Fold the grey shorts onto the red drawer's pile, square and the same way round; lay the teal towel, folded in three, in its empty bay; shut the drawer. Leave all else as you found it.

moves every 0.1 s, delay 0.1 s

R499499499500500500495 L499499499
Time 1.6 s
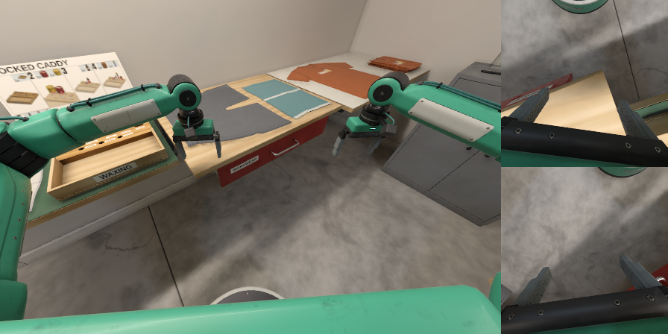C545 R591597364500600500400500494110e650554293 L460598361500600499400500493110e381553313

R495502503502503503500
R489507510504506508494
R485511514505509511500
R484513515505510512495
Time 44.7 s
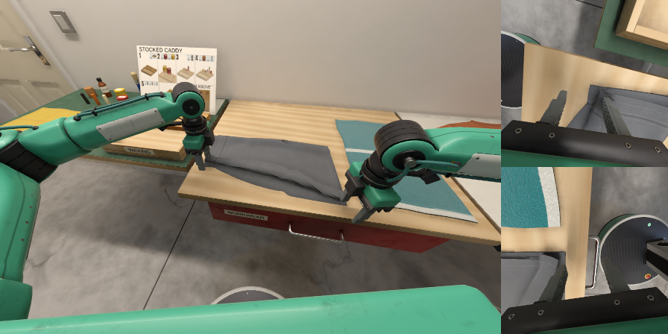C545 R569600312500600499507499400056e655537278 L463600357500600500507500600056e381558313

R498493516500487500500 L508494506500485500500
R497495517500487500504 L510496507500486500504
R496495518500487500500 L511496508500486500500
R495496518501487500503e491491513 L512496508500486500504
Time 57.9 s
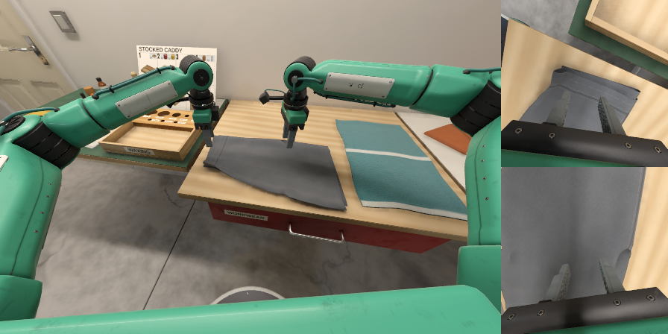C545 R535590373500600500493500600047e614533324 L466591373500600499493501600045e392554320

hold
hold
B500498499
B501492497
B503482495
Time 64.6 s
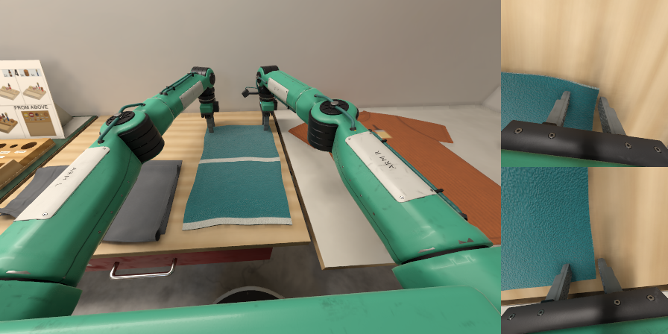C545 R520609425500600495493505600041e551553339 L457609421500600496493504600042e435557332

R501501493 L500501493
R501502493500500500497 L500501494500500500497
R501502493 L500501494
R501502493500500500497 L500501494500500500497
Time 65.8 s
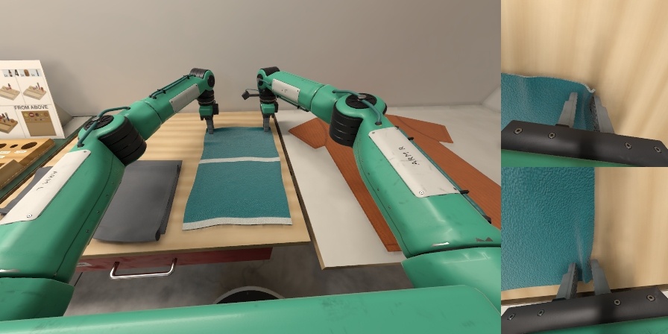C545 R520609420500600496493504600022e563550340 L457609416500600496494504600024e424559331

hold
R500502499501500500497 L499501499500500500497
hold
R501502499500500500497 L500501499500500500497
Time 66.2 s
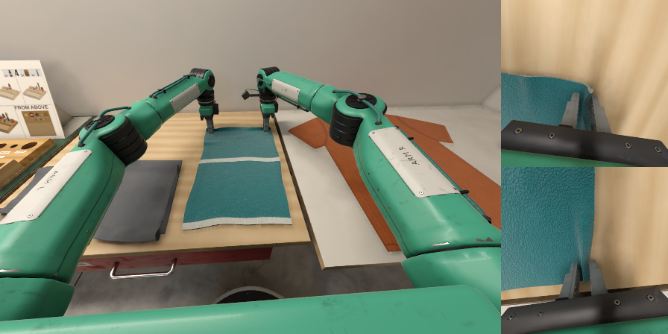C545 R520609420500600496493504600016e564550340 L457609416500600496494504600018e424559331

hold
R501502499500500500497 L499501499500500500497
hold
R500502499500500500497 L499501499501500500497
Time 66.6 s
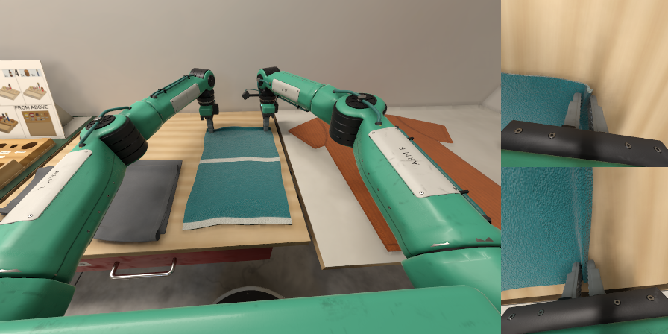C545 R520609420500600495493505600011e564550340 L457609416500600495494505600012e424559331

hold
R500503498500500500497 L499501499500499500497
hold
L500501499500500500500
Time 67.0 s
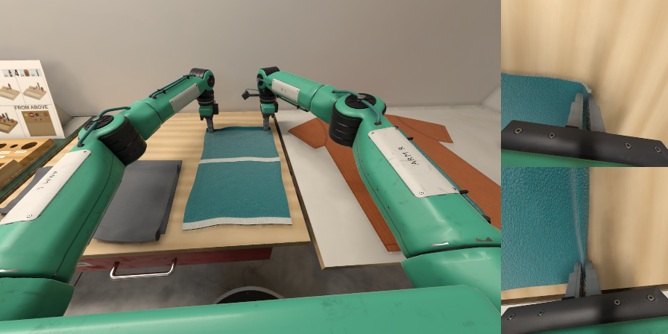C545 R520609420500600495493505600005e563550340 L457609416500600496493504600006e424559331

R501502499
R501496498501500500500 L500495498501500500497
R500489497501500500506 L500488497
R501482495501500500500 L499481494501500500500
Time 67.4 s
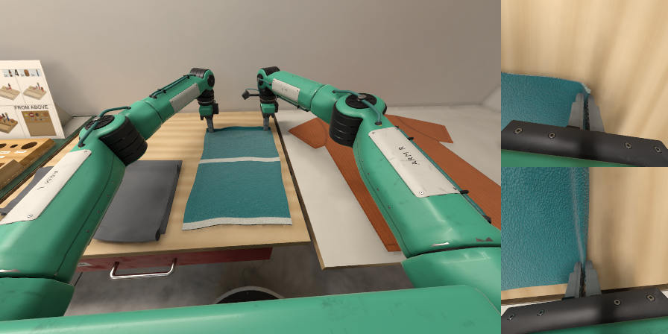C545 R520608420500600496493504600005e564550340 L457609416500600496493504600005e424559330

R501477492501500500500 L500476492
R501474489502500500500 L500475490502500500500e491486499
R501474487 L501475487502500500506e487488497
R502475484 L501475484e485490495
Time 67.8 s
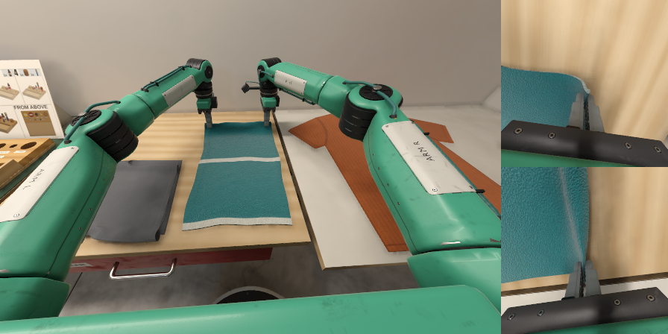C545 R520600417500600498493502600005e569544339 L457600413500600497493503600005e419554329

R501475481501500500500 L501475481501500500506
R501476478 L501475479
R502476476 L501476476
R502477474501500501500e520485494 L501478474501500500500
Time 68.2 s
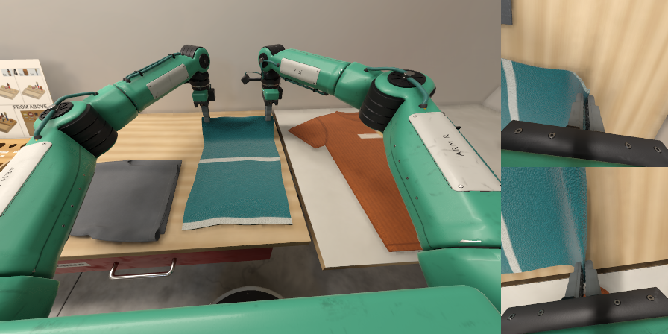C545 R521589410501600499493501600005e578537337 L458590406500600499493501600005e410550327

R502479471e522484492 L501480471
R502482468 L502482468
R502486466 L502486466
R502491464 L502491465e481497491
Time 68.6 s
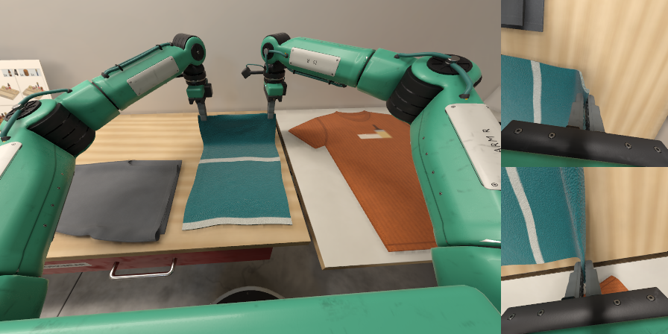C545 R521581399500600501493499600005e588531333 L458582395500600501493499600005e401547323

R503496463 L502496464e480490489
R503502464 L502502463e479493488
R502507465 L502507464e480501489
R502512467 L502513467
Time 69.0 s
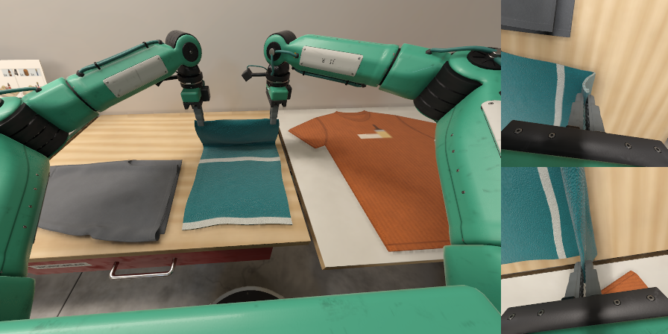C545 R522579384499600500493499600005e598528330 L459580380500600500493499600005e392544318

R502515469 L502516470
R502518472 L502519473
R502519475 L502519475
R501520478 L502520477
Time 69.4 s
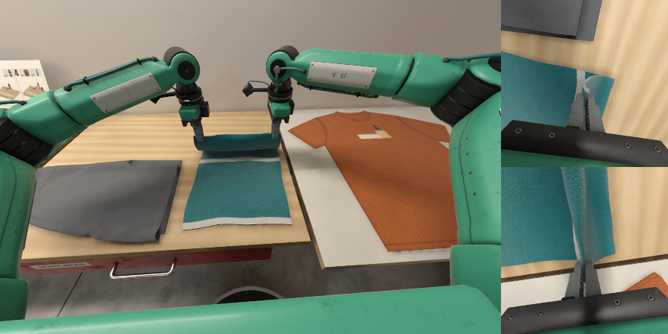C545 R523586371500600500493500600005e605530327 L460586367500600500493500600005e385548315

R501521479 L501521480
R501522482 L501522483
R501522485 L501522486
R501522489e501507501 L500521489e495508497
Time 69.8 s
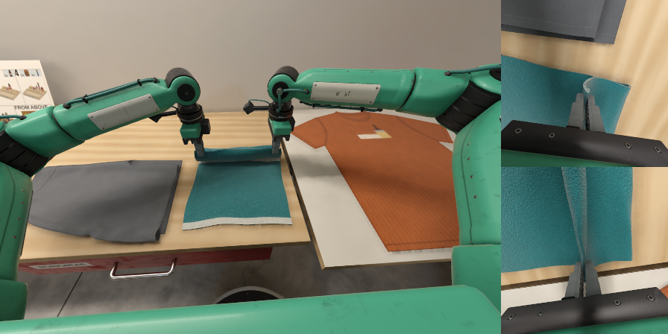C545 R523595363500600500493500600005e609533327 L461596359500600500493500600005e381553313

R501521492 L500520491
R500518494 L501517494
R501515496 L501515496
R501509498 L500510498
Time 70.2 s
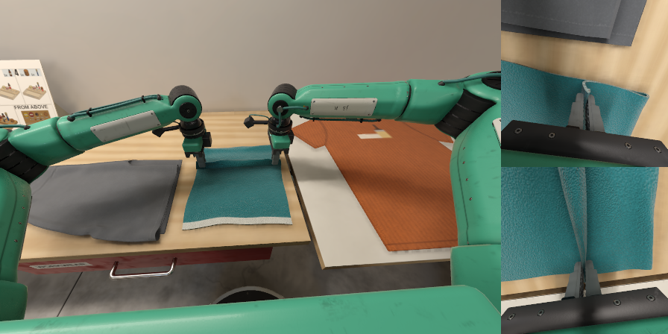C545 R524604359500600500493500600005e610536327 L461604355500600500493500600005e379557312

hold
hold
hold
hold
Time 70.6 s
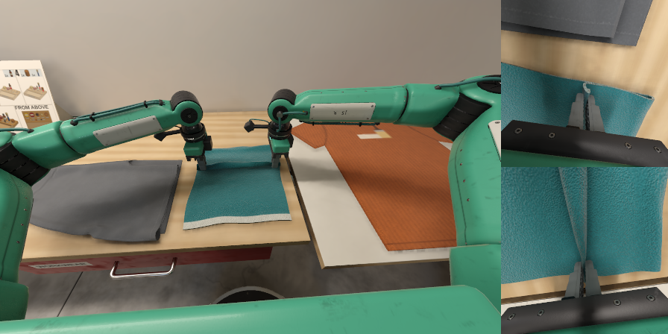C545 R524606359499600500493500600005e610538328 L461606355500600500493500600005e379558312

hold
L500500499
R500499499 L500501498
hold
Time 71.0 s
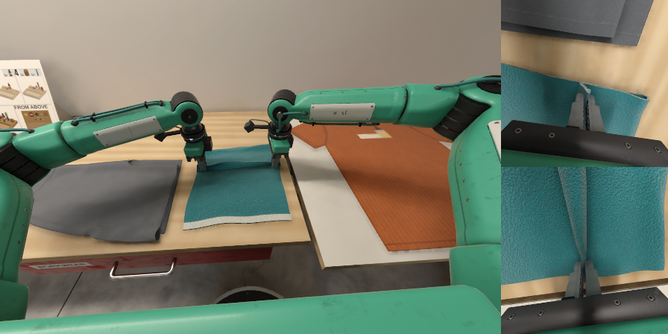C545 R524606359499600500493500600005e610537327 L461607355500600500493500600005e379558311

hold
hold
R500492506 L499492506
R499484513 L499484513
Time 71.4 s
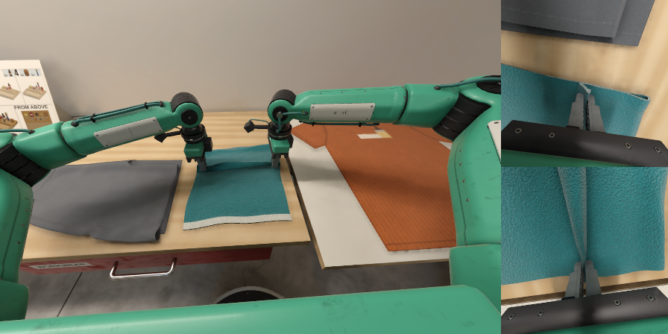C545 R524606359499600500493500600005e610537327 L461607355500600500493500600005e379558311

R498478519 L499477519
R499476523501500499500 L499475522
R499473526 L498473525501500500500
R498472528 L498472528
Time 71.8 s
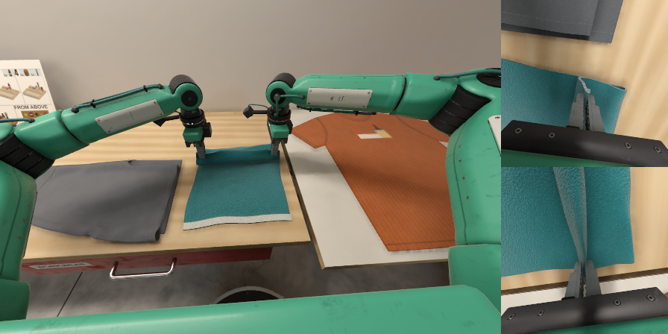C545 R523597368500600500493500600005e607535328 L460598364500600499493501600005e382555313

R498473530 L498473530
R498475531 L499474530e518486510
R498477530 L499477529e519485510
R498478528 L498478528
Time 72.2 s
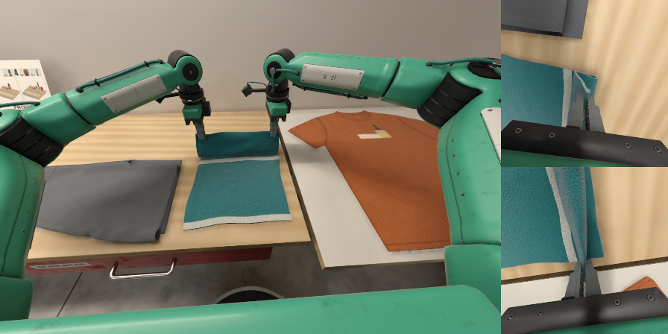C545 R522586381500600500493500600005e601532330 L460587376500600500493500600005e388549317

R498482524 L498482525
R499487519 L499487520
R500497506 L500497506
R501505494 L500505493
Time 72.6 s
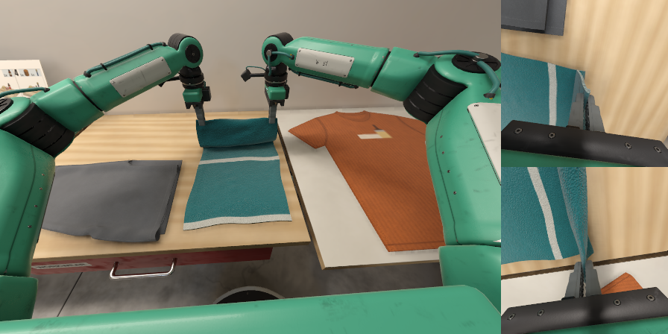C545 R522580390500600500493500600005e594530332 L459581386500600500493500600005e395545320

R501511485 L501511484
R501513481e510503497 L501513481
R502516479e511504497 L502515480
R502516479e512506497 L501516479
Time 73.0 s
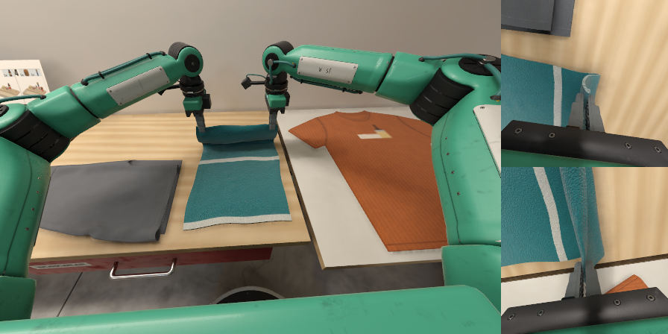C545 R522585385500600501493499600005e597530331 L459586380500600501493499600005e392547319

R502518477e511507498 L501518477
R501519476 L501519476
R502519476 L502519476
R502518477 L502519476
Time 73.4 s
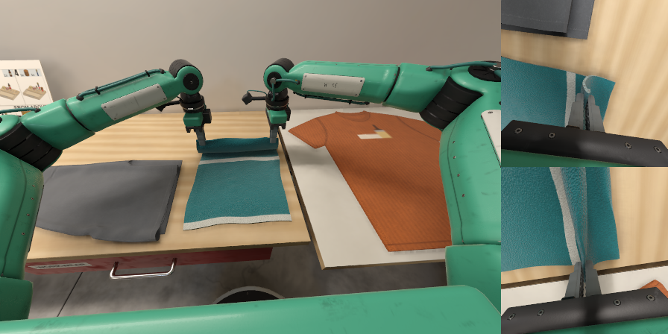C545 R523593375500600501493499600005e603533329 L460594371500600501493499600005e386552316

R502518477 L501518477e492508495
R501517478 L501517478e491506494
R501516479 L501516479
R502514481 L501515481
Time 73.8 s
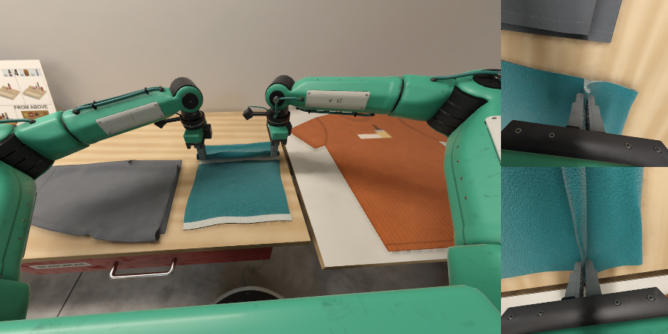C545 R523601366500600501493499600005e607535328 L460601362500600501493499600005e382555313

R502512484 L501512484
R501510487 L501510486
R500506491 L501506491
hold
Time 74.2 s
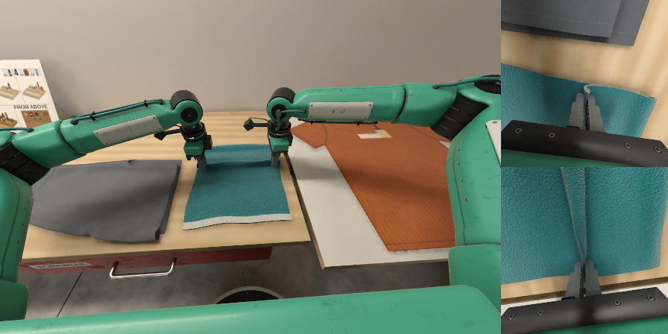C545 R524606360500600500493500600005e609537328 L461607355500600500493500600005e379557311

hold
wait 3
L500497500
hold
L500498500
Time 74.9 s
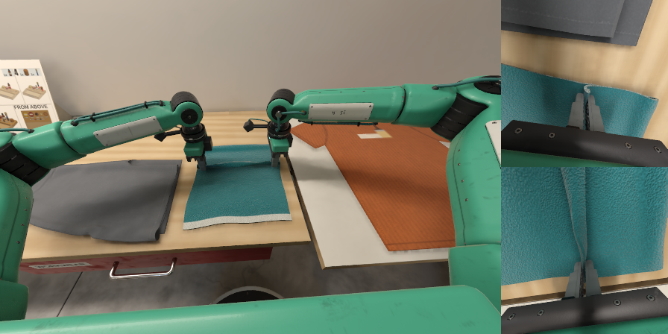C545 R524606360500600500493500600005e610538328 L461607355500600500493500600005e379558311

hold
hold
R500500498500500500513 L500500498500500500513
R501501496500500500529 L501501496500500500529
R501500493 L501501492
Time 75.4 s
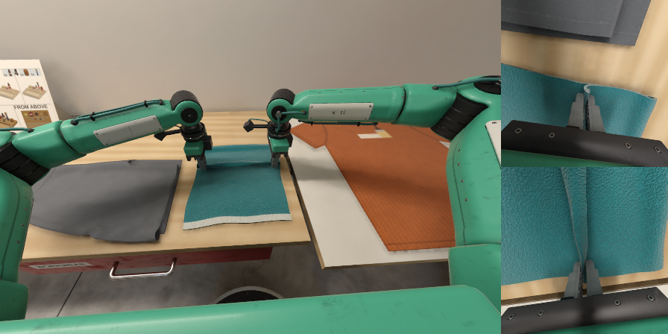C545 R524606360500600500493500600017e609538328 L461606355500600500493500600011e379558311

R501499490500500500510 L501500490500500500512
R501499489e501497499 L500499489
R501500489 L500499489
R501499487 L501499487
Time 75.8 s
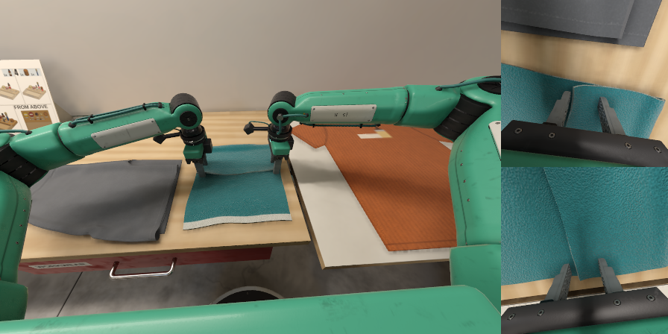C545 R524607356500600500493500600044e611537327 L461607352500600500493500600045e378558311

R501500484 L501500484
R501499482 L501499481
R501499480 L501499480
R502499480 L501499480
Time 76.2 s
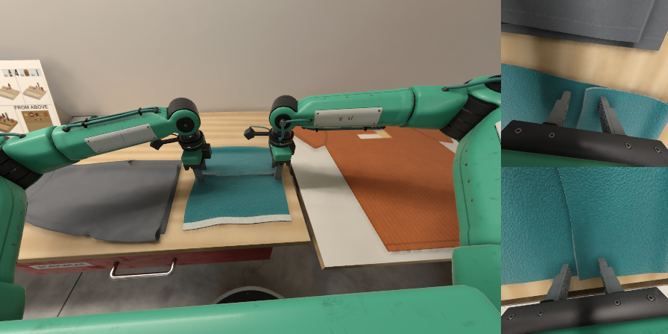C545 R524607351500600500493500600044e612537326 L461607346500600500493500600045e376559309

R502499480 L501500481
R501499481 L502499482
R501498482 L502498482
R501497484 L501497483
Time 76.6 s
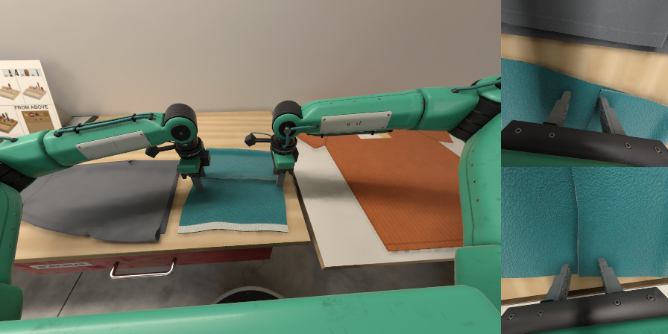C545 R525607343500600500493500600044e614536325 L462607338500600500493500600045e375559308

R501497485e502496498 L500497485
R501498490 L500497491
hold
hold
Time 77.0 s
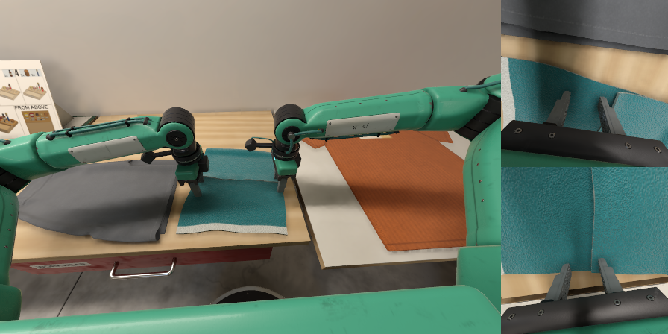C545 R525606337500600500493500600044e615535324 L462606333500600500493500600045e374559307

R500499500
hold
hold
R500490499500501500500 L501491497
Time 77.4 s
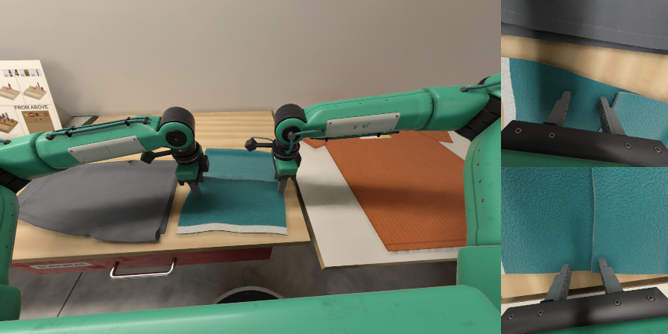C545 R525606337500600500493500600044e615535324 L462606333500600500493500600045e374559307

R500483497e499497499 L501484495501501500500e500490500
R499485490501502500500e501492497 L500486489502502500500e498490498
R498494481502503501500e500492497 L498494482501503500500
R496498473502503500500 L498497475501503500500
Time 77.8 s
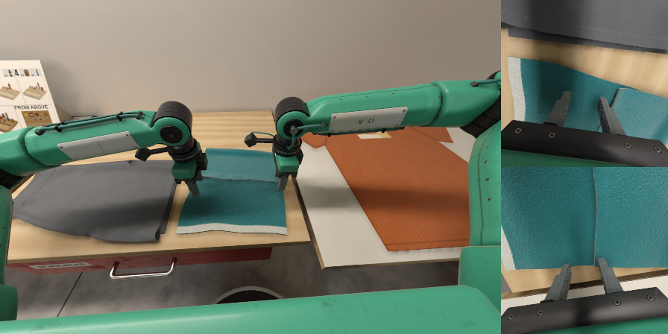C545 R525601335500600501495499600044e616533323 L462602330500600501495499600045e373555306

R495498466502503500500 L498498471502503500500
R495499461501503500500 L498499468502503501500
R496499460501503500500 L497499468501503501500
R496500462501502500500 L498500470501503500500
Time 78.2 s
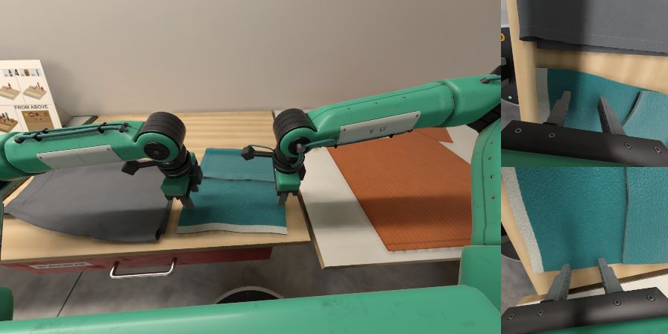C545 R523601321500600503500497600044e614530323 L461601318500600504500496600045e371555304

R496501465501502500500e490492504 L499502472
R497505468e489495505 L500506473
R498509472e489499506 L500508476
R499507482 L500506485
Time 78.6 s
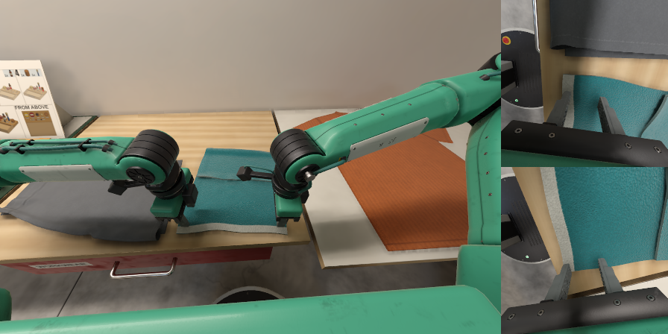C545 R522602307500600505502495600044e610527325 L461603306500600505502495600045e369555303

R500502493
hold
hold
hold
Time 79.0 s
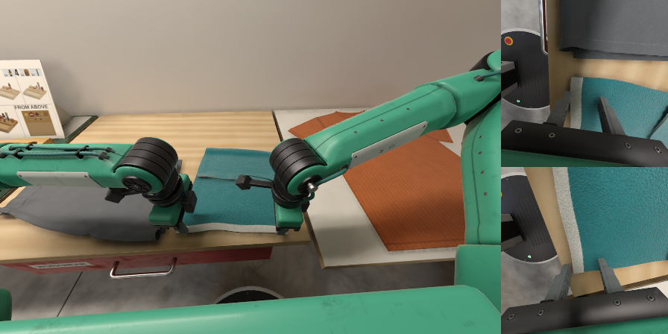C545 R521603304500600504502496600044e608527325 L461604304500600504502496600045e369556302

R499504499 L500503498
R499507498 L499507496
R499509497 L498509495
R499508498 L498509495
R499508498 L499508497
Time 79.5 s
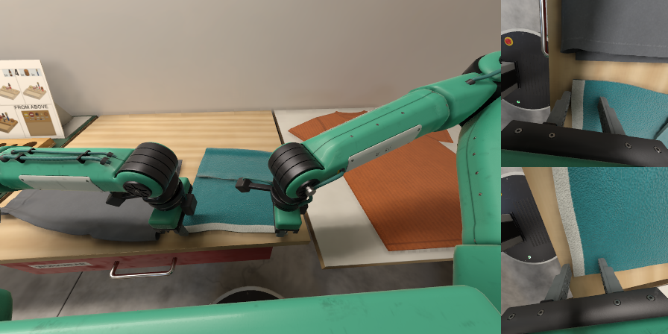C545 R521606303500600504502496600044e607528327 L460606303500600504502496600045e368557302

R499507499 L500506499
R500504499 L500503500
L500501499
hold
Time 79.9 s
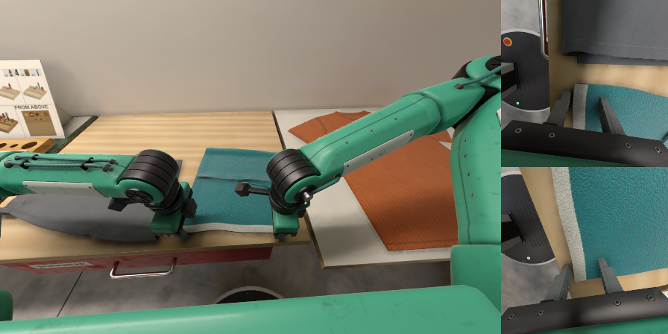C545 R521608303500600505502495600044e606530328 L460609303500600505502495600045e368559302

hold
R500502500500500501497 L500501500500500500497
R500502501 L500502501
R500502502499500500497 L501502502499500500497
R500502503 L501502503
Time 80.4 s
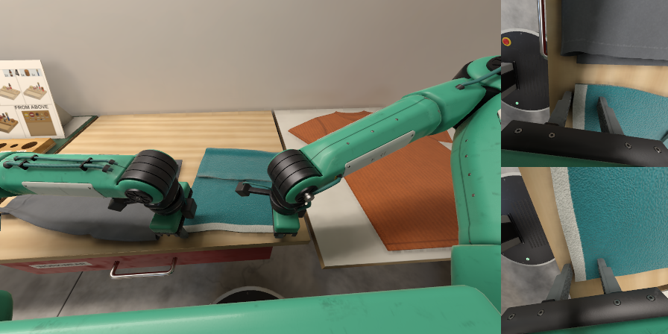C545 R521609304499600506502494600041e606530328 L460609303500600505502495600042e368559302

R500502503499500500497 L500501504500500500497
R501502504 L500501504
R501502504500500500497 L500502503500500500497
R501502504 L501502503
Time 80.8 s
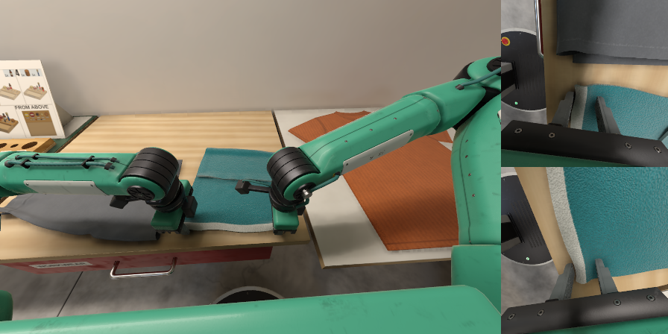C545 R521608305500600505502495600035e607531328 L460609305500600505502495600035e368559302

R500502503499500500497 L501501503499500500497
R500502504 L501501504
R500502504500500500497 L500502504500500501497
R501502504500500500500 L500502503
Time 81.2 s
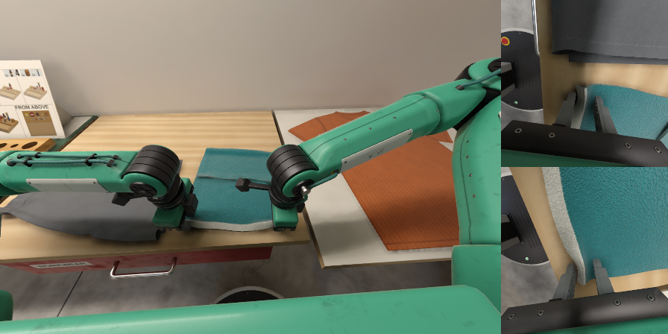C545 R521608306500600505502495600028e607531328 L460609306500600505502495600029e368560302

R501502503500500500497 L500502502500500500497
L501502502
R500502501499500500497 L501502501499500500497
L500502501
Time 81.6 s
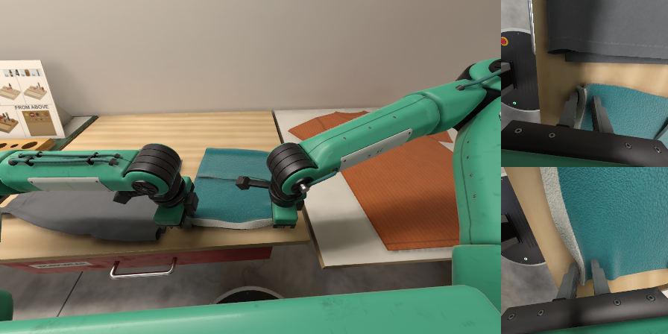C545 R521608308500600505502495600022e607531327 L460609307500600505502495600022e368560302

R501502500500500500497 L500502500500500500497
hold
R501502499500500500497 L500502499500501500497
hold
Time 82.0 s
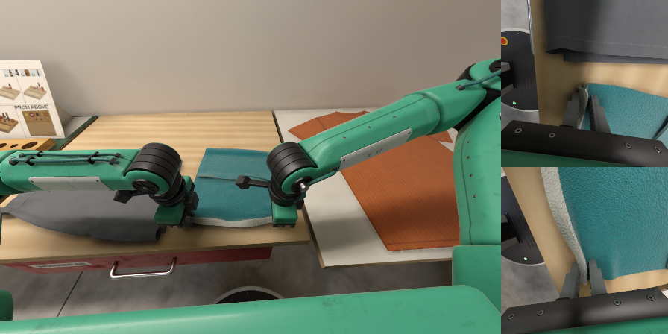C545 R521608308500600505502495600016e608531327 L460609308500600505502495600016e368560302

R501502499499500500497 L501502499499500500497
hold
R501502499499500500497 L500502499499500500497
hold
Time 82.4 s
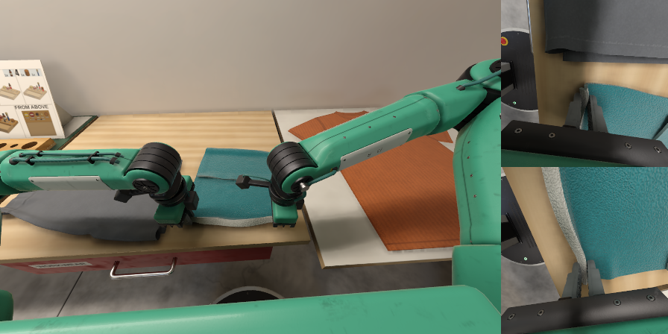C545 R521608308500600505502495600011e608531327 L460609308500600505502495600011e368560302

L500502499500500500497
hold
R500503499500500500497
R500502500 L501501500
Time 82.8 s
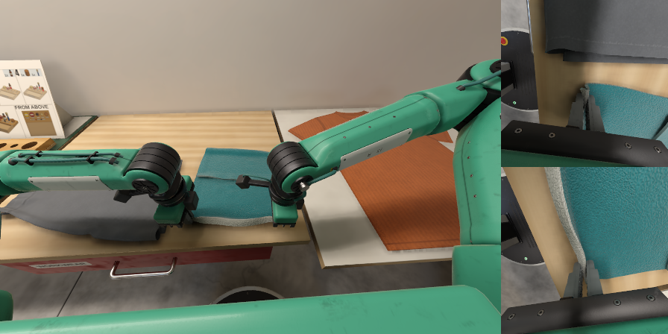C545 R521608308500600505502495600008e608531327 L460609308500600505502495600005e368560302

R501497503 L501496503
R501492506499501500500 L501490506499501500506e502492502
R501487509 L501485509
R501483510500501500506 L501482511
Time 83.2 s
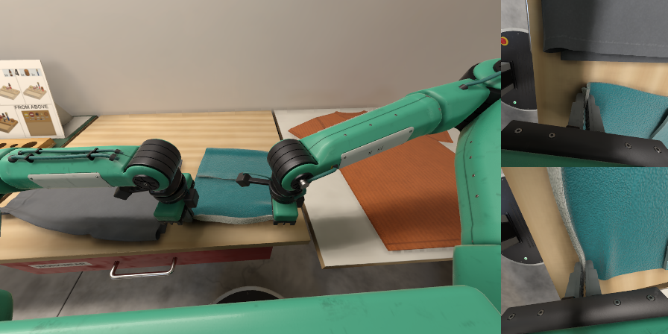C545 R521607309500600504502496600005e609531326 L460607309500600504502496600005e368558302

R501482511500501500500 L501481512500501500500
R501481513e507492493 L501480514
R501481515499501500500e507492493 L501479516499501501500
R502480516 L502478518
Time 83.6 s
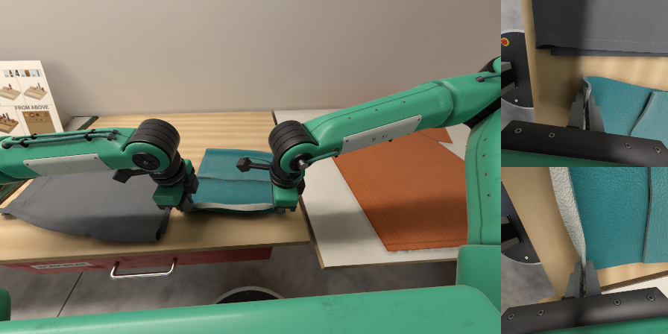C545 R521600314500600504503496600005e611528324 L460600314500600504504496600005e369554302

R502480517 L502478520
R501480519 L502478521500501500500
R501479521500501500500 L501476522
R501478523 L501475524
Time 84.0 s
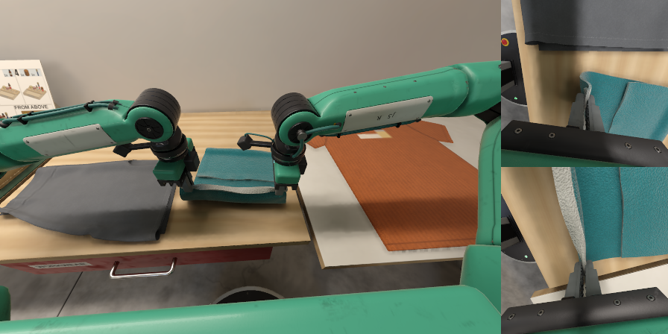C545 R521592322500600503504497600005e613525322 L461591323500600503505497600005e371550305

R502478524499501500500 L502477526e509487506
R502480525 L503479527500501500500
R502486525500501500500 L502485528499501500500
R502493525e497500502 L502493528
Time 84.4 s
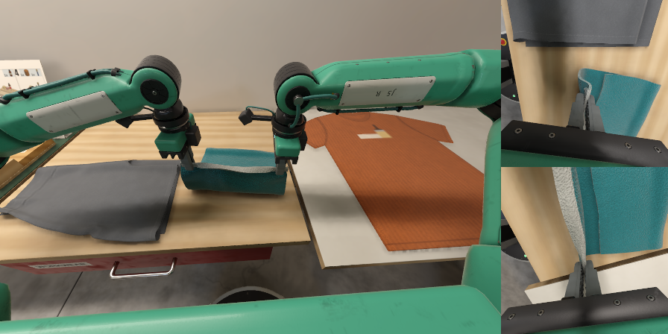C545 R522583332500600502505498600005e614523320 L462581334500600502505498600005e375545307

R501503525500501500500e497504504 L502503527
R501511525e496508506 L502512527500501500500
R501517524e496512507 L502519527
R502519524500501500500e496513507 L502522526500501500500
